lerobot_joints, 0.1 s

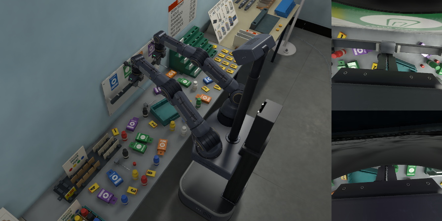R joints -20 61 -49 37 22 86 -7, 667 -195 248, 7 1 -100, 1 -100 -1, 4. L joints -22 59 -9 40 -15 78 18, 667 66 248, 17 0 -99, 0 -100 0, 4. Torso joints 512. Base. Camera -203 1014 1533, 35 -53 -77, -83 -56 0
{"right_j1.pos": -20.4, "right_j2.pos": 61.2, "right_j3.pos": -48.6, "right_j4.pos": 36.6, "right_j5.pos": 22.0, "right_j6.pos": 86.0, "right_j7.pos": -7.2, "right_grip.pos": 3, "left_j1.pos": -21.8, "left_j2.pos": 58.9, "left_j3.pos": -9.1, "left_j4.pos": 39.8, "left_j5.pos": -14.5, "left_j6.pos": 78.1, "left_j7.pos": 18.2, "left_grip.pos": 3, "t1.pos": 511.7, "forward.pos": 0.0, "left.pos": 0.0, "turn_left.pos": 0.0}

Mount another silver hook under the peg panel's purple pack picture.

{"right_j1.pos": -20.2, "right_j2.pos": 61.7, "right_j3.pos": -48.7, "right_j4.pos": 35.7, "right_j5.pos": 21.8, "right_j6.pos": 86.8, "right_j7.pos": -7.0, "right_grip.pos": 15, "left_j1.pos": -21.8, "left_j2.pos": 58.8, "left_j3.pos": -9.1, "left_j4.pos": 40.0, "left_j5.pos": -14.5, "left_j6.pos": 78.0, "left_j7.pos": 18.3, "left_grip.pos": 15, "t1.pos": 511.5, "forward.pos": -0.1, "left.pos": 0.0, "turn_left.pos": 0.0}
